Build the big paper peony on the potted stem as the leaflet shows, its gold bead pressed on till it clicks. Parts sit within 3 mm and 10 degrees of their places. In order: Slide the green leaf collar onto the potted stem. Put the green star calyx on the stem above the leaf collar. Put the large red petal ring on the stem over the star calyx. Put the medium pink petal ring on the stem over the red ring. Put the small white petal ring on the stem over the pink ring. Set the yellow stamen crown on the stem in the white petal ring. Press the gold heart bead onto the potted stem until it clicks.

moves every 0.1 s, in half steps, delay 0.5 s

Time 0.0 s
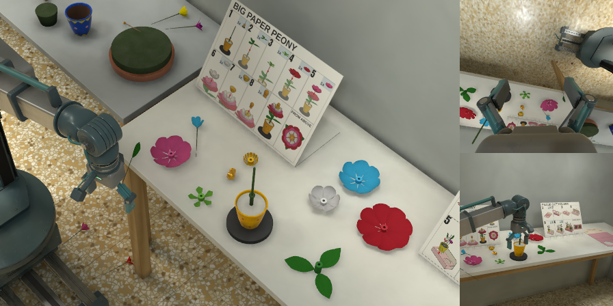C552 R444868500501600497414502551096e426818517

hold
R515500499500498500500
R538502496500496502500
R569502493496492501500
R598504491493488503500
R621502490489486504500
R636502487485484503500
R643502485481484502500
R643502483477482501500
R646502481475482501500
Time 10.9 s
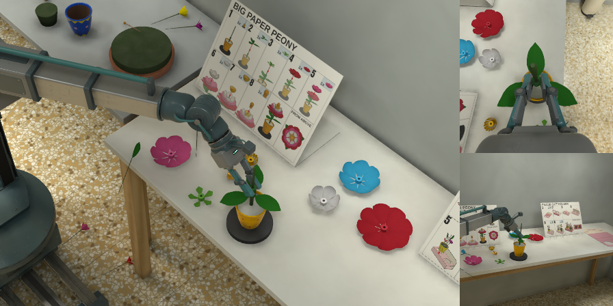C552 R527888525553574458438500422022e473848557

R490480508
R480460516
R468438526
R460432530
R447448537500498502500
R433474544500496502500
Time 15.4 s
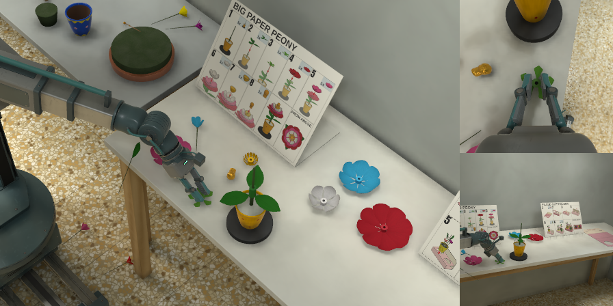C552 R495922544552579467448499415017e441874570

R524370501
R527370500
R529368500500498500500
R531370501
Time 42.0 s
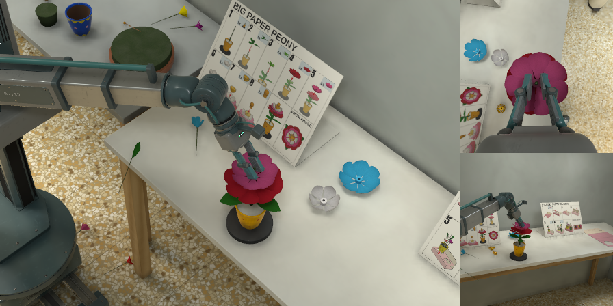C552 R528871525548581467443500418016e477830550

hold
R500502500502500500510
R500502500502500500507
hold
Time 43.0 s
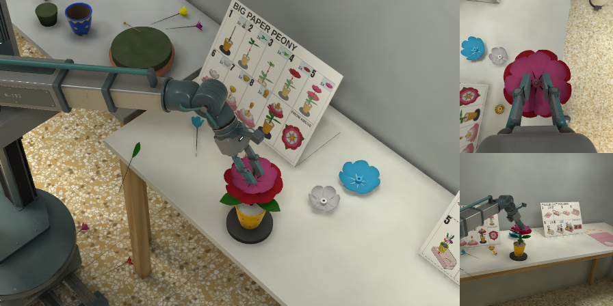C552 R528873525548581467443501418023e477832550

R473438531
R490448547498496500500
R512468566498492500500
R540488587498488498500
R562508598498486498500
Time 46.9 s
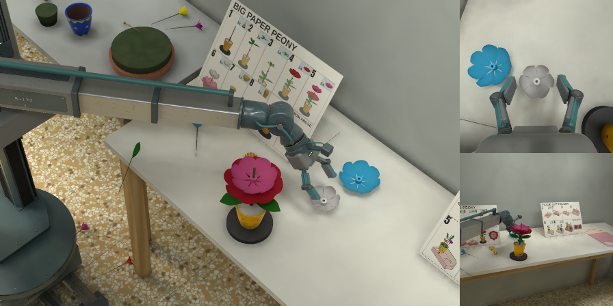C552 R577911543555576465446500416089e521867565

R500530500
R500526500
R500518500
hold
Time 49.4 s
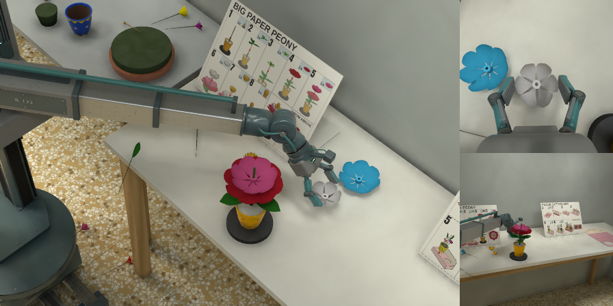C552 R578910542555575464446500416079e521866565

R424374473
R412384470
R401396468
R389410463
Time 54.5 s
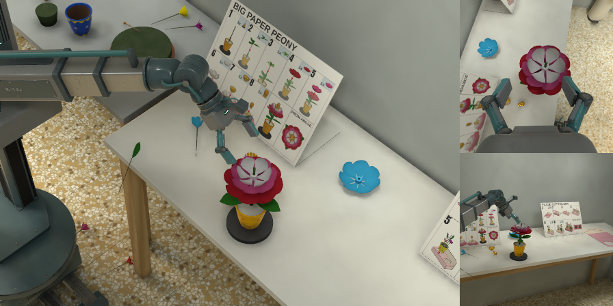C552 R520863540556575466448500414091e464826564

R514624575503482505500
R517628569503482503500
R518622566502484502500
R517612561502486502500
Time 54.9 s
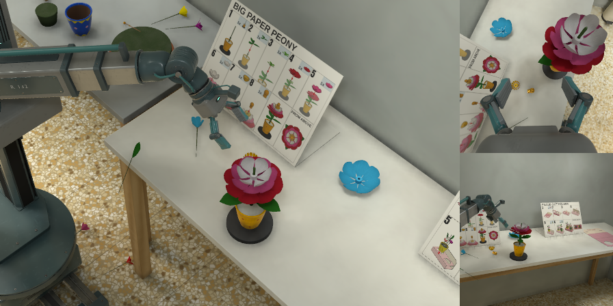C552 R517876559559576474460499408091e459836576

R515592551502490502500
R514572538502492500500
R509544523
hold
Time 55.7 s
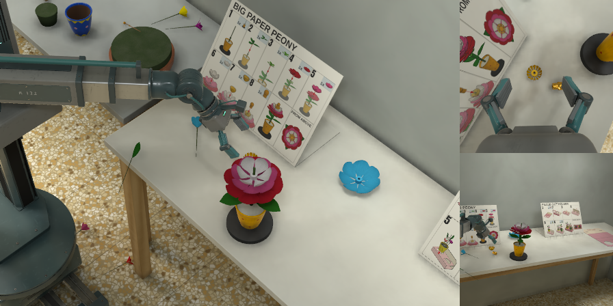C552 R522909578560578484474500403091e462864587

R528516492
R539530490
R539538490500500502500
R528544492
R518542494
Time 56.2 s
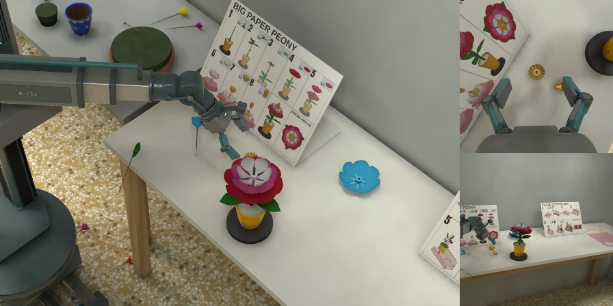C552 R522910578560578484474500403091e463864587

R507538497
R502530498
hold
R500508500
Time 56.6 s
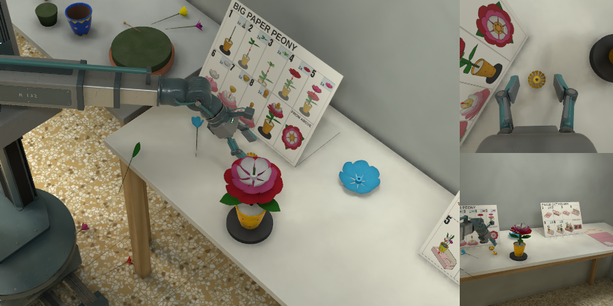C552 R528916576560578484474500403053e469869585

hold
hold
hold
R500500500500500500485
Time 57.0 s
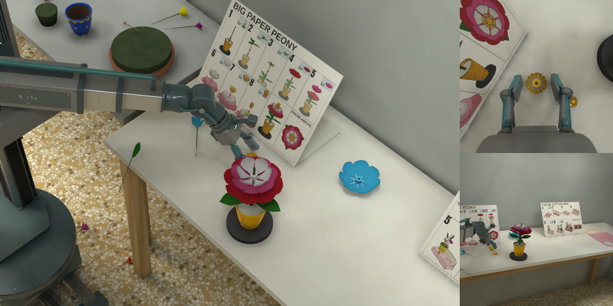C552 R529921576560578484474500403054e470873585

hold
hold
hold
hold
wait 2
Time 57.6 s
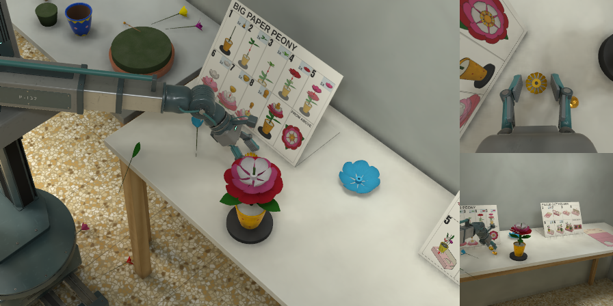C552 R529921576560578484474500403052e470873585

hold
R500476500
R500450498
R500414492500502500500
R500390482500504500500
R499372469500506500500
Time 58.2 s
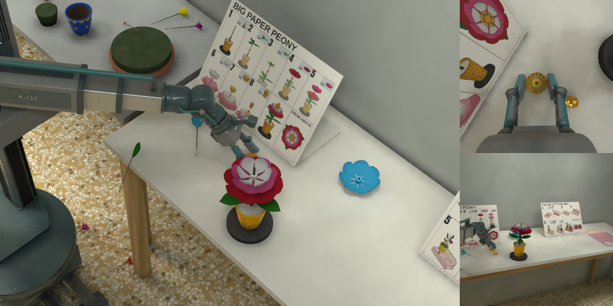C552 R529921576560578484474500403040e470873585

R499364459500510500500
R499362449500512500500
R500362443500514500500
R500366434498516500500
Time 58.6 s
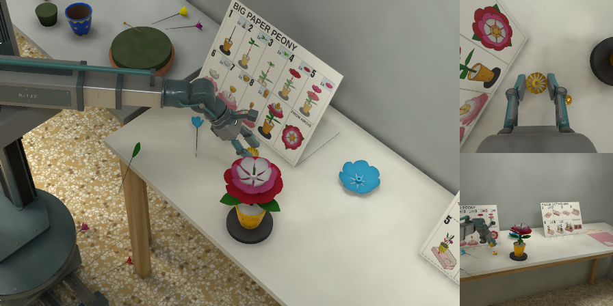C552 R529910575560578483473500404040e470864584

R500368428498516500500
R497374420498518500500
R498382409500520500500
R496396397500522500500
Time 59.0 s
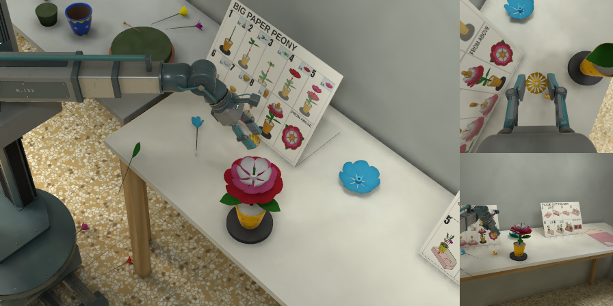C552 R529888567558579480468500405040e471845580

R495414384500522500500
R495442376500522500500
R495468376498522500500
R496490390498518500500
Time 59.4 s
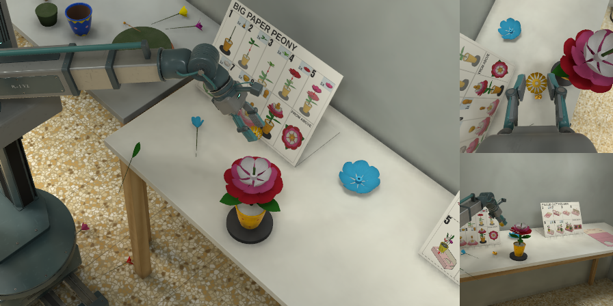C552 R529867555556579474459500409040e472828572

R496502415498514500500
R497506448
R499504475
R500502492500502500500
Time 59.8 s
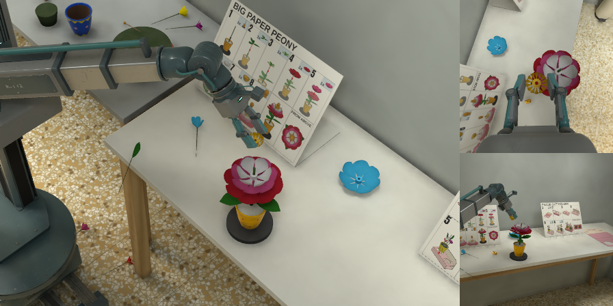C552 R528856536553579468448500414040e474818559

hold
hold
hold
R500508500
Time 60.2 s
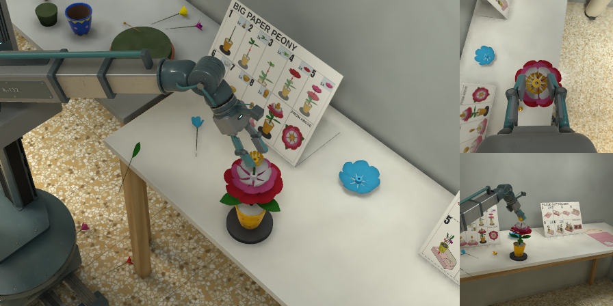C552 R528856525551579465443500418040e475818551

R500516500
R500522500
R500520500
R500518500
R500518500
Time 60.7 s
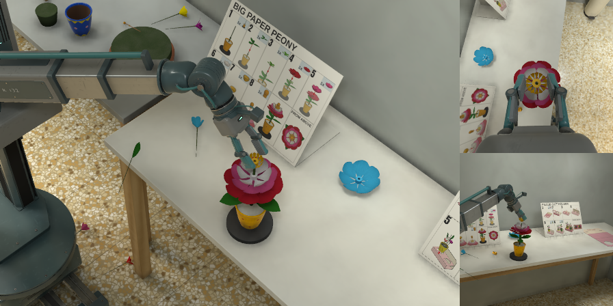C552 R528856525551579464443500418040e475818551

R502522500
R500528500
R500528500
R500524500
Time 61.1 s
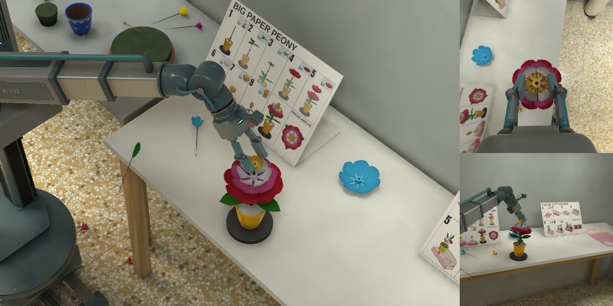C552 R528859525551579464443500418040e475821551

R500516500
hold
hold
hold
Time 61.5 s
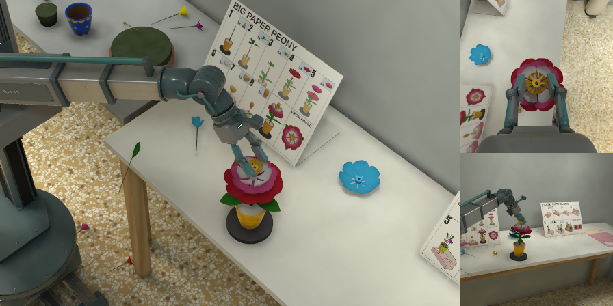C552 R528863525551579464443500418040e475825551

R500500500500500500508
hold
hold
hold
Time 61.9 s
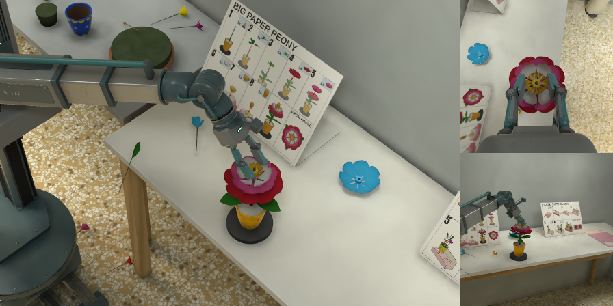C552 R528865525551579464443500418040e475826551

hold
hold
R490482506
R482464516
R470454534505504495500
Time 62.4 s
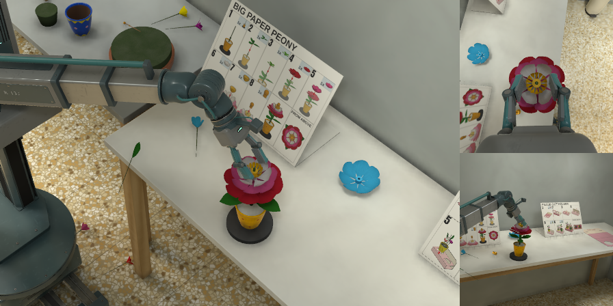C552 R528865525551579464443500418048e475826551

R461458555512508490500
R450476579523514487500
R437492599534518485500
R427516609542524487500
R420538609547530492500
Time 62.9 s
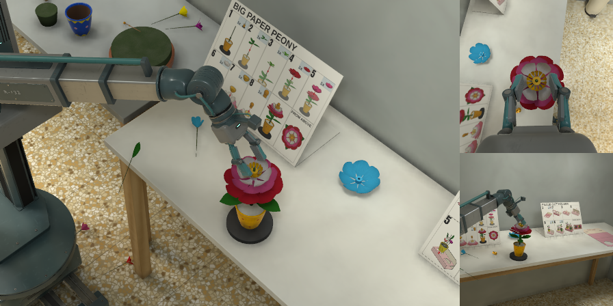C552 R525861527551578464442500418048e473823553

R424564600549534499500
R431586589552538505500
R447608572555542512500
R465620558558550517500
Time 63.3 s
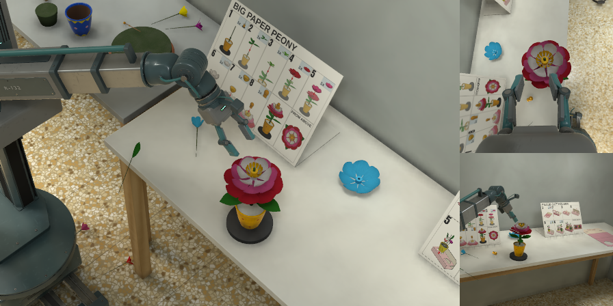C552 R516859541554579472436518425048e462821561

R487624542558556523500
R503622531556560525500
R520616521553564528500
R532610513551564530500
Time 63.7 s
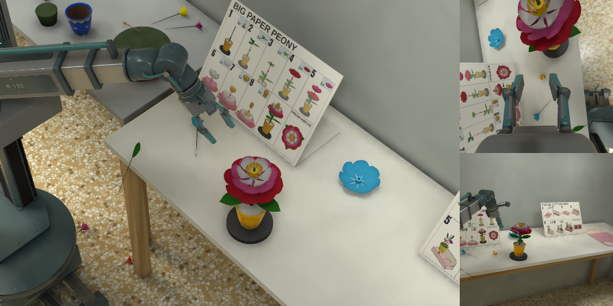C552 R504871556549586485422535448048e453828568

R546604504544560530500
R556598496537552529500
R554584489524536522500
R542564487513520515500
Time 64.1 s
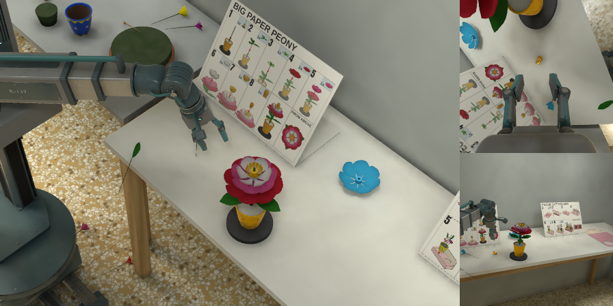C552 R503891562535594500407534488048e459841566

R525538489
R512518494
hold
hold
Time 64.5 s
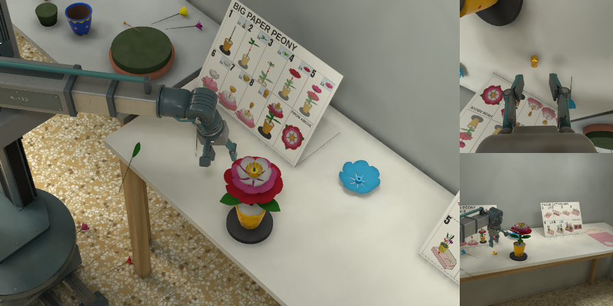C552 R512907562521597513404518523048e475853560

hold
R500518500500498500483
R500536500500496500500
R502552500
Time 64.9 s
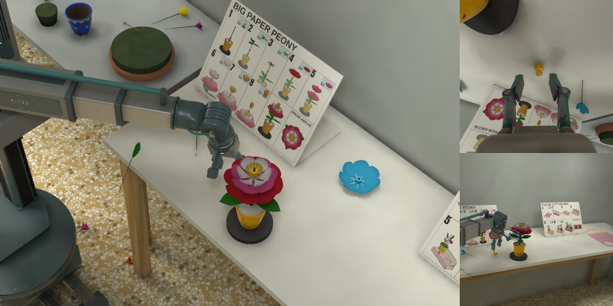C552 R515912561518597514405514527048e480857558

R502552500500496500500
R500544500
R500534500
R500520500
R500510500
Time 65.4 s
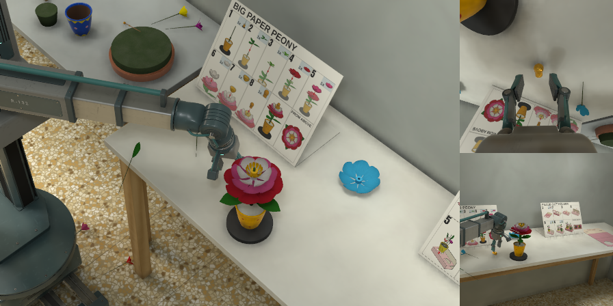C552 R515916561518597515404514525047e480861558

hold
hold
hold
R500500500500500500469
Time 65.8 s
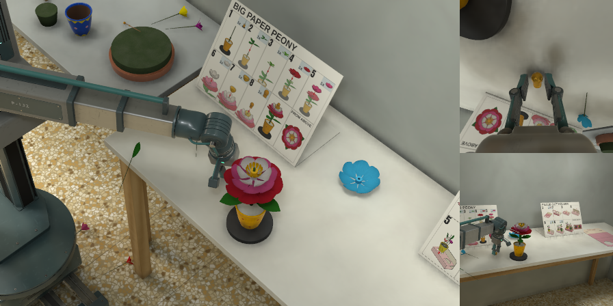C552 R515923561518597515404514524031e480866557

hold
hold
hold
hold
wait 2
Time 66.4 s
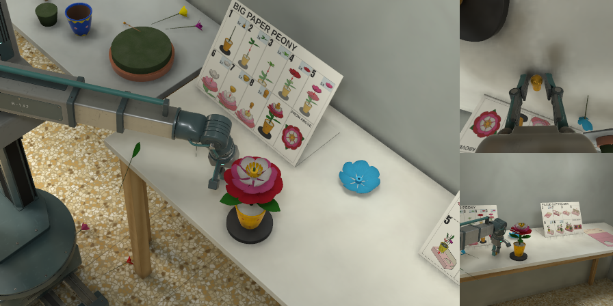C552 R515924561518597515404514524031e480867557

hold
hold
hold
R500478500
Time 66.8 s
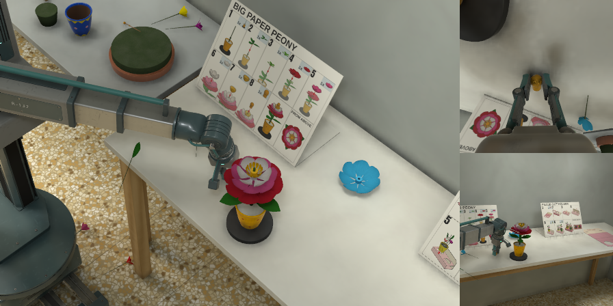C552 R515924561518597515404514524022e480867557

R500456502
R493440511498498498500
R485436523495494495500
R467436536481486485500
R454434543466478476500
R451428538450470466500
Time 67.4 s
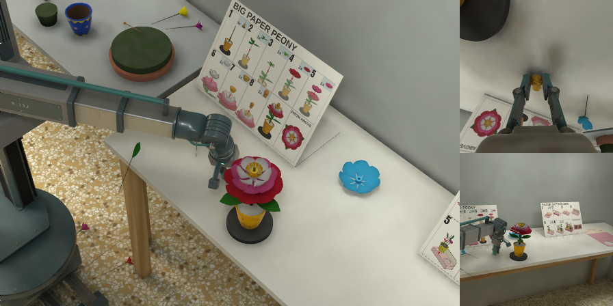C552 R515921561518597515404514524022e480864557

R457420529441464462500
R469408518435462459500
R477394511433462459500
R483380511432462456500
